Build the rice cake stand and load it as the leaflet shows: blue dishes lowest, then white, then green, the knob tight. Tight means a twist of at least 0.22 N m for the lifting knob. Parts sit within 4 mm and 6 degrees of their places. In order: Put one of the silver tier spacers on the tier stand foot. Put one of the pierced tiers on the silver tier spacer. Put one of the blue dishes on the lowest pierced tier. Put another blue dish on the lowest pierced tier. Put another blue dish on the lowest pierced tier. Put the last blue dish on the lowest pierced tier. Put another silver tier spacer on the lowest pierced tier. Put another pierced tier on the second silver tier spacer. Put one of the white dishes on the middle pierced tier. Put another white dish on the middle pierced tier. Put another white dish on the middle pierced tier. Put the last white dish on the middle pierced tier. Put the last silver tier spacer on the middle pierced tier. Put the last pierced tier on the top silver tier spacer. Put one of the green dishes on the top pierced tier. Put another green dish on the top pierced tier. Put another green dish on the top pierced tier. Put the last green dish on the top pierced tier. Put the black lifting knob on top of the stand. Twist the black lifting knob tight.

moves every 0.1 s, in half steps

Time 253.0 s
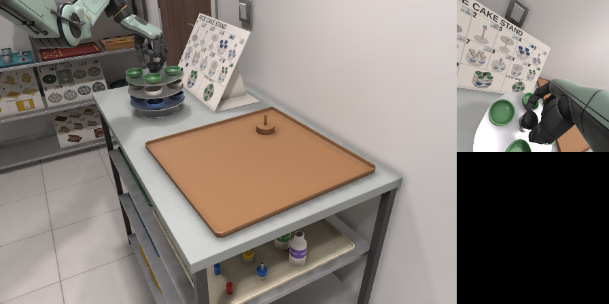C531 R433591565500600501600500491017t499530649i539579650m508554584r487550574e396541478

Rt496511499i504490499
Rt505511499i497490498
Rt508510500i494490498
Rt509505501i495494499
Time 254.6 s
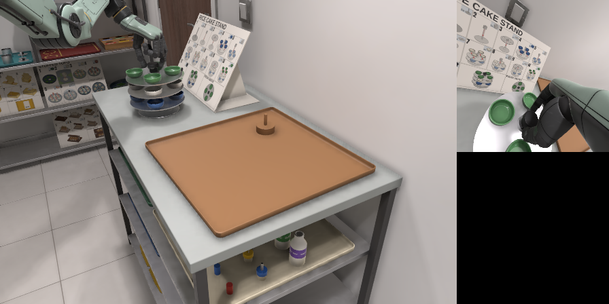C531 R433591565500600501600500491025t519526649i520585650m508554584r487550574e396541478

Rt486502500i514498500
Rt480508500i519492500
Rt483511499i517490499
Rt492511499i508490499
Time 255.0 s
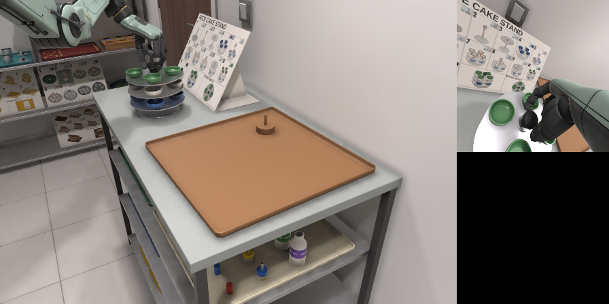C531 R433591565500600501600500491016t499531649i540579650m508554584r487550574e396541478

Rt502511500i499490499
Rt507510500i494490499
Rt509506501i494493499
Rt509505500i495495498
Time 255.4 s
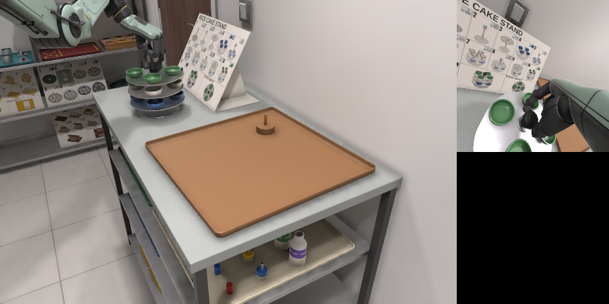C531 R433591565500600501600500491006t499538649i539572650m508554584r487550574e396541478

Rt509504500i494496498
Rt511503499i493496498
Rt512503499i491497498
Rt514504499i491496498
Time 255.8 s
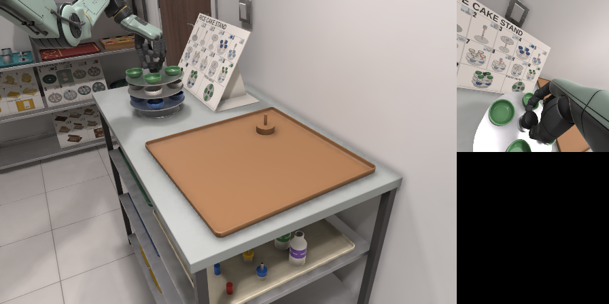C531 R433591565500600501600500491014t505532649i533577650m508554584r487550574e396541478

Rt514506498i490495497
Rt514507498i492494498
Rt512509498i493493498
Rt506500500i495501500
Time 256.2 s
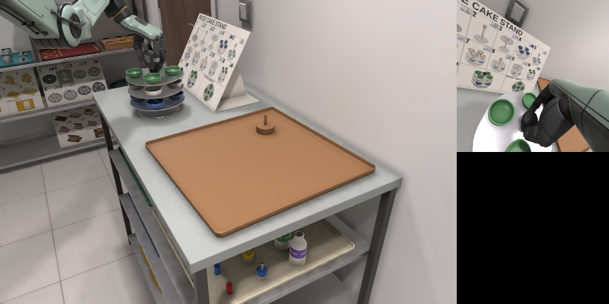C531 R433591565500600500600500491020t517529649i522581650m508554584r487550574e396541477

Rt503498500i497503500
Rt501496500i499504500
Rt498497500i503503500
Rt490500500i511500500
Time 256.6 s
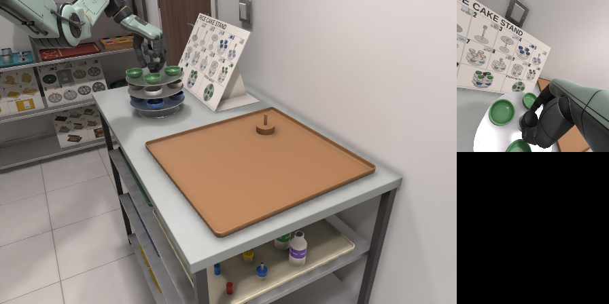C531 R433591565500600501600500491025t518525649i521585650m508554584r487550574e396541478

Rt482506500i518495500
Rt480510499i518490499
Rt487511499i511490499
Rt498510499i502490499
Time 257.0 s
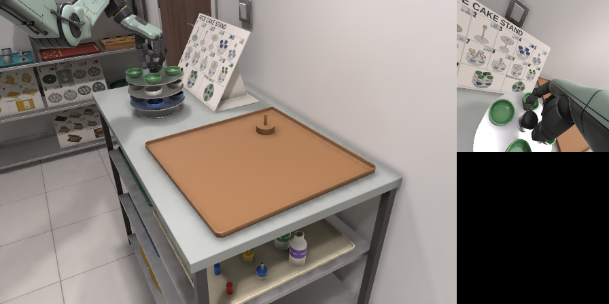C531 R433591565500600501600500491011t496535648i542575650m508554584r487550574e396541478

Rt506510500i496490499
Rt508510500i494490498
Rt509506501i495494499
Rt509505500i494495498
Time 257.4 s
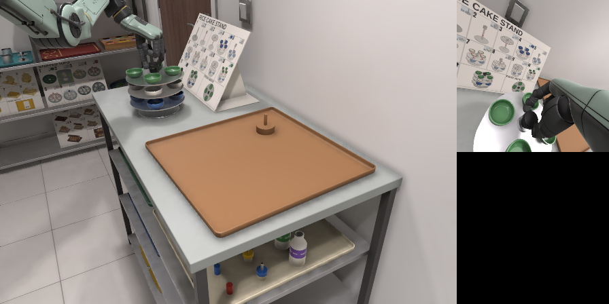C531 R433591565500600501600500491006t499538649i539572650m508554584r487550574e396541478

Rt510504500i493496498
Rt512503499i492497498
Rt513503499i491496498
Rt514504499i490496498
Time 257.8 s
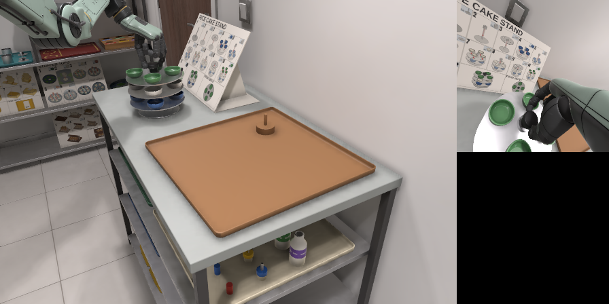C531 R433591565500600501600500491015t507532649i531578650m508554584r487550574e396541478

Rt514506498i491494497
Rt513508498i493493498
Rt510509498i495492498
Rt505499500i497502500
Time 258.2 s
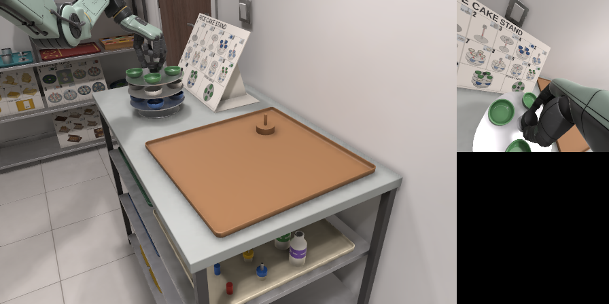C531 R433591565500600500600500491020t518529649i521581650m508554584r487550574e396541478

Rt502496500i498504500
Rt500496500i501504500
Rt493498500i508502500
Rt484503500i515497500
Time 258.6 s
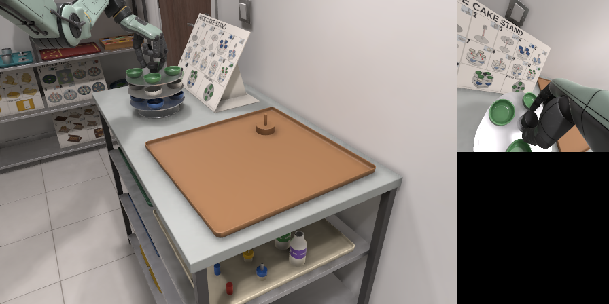C531 R433591565500600501600500491025t515525649i525585650m508554584r487550574e396541478

Rt480509500i519492500
Rt484511499i514489499
Rt494511499i506490499
Rt503511500i498490499
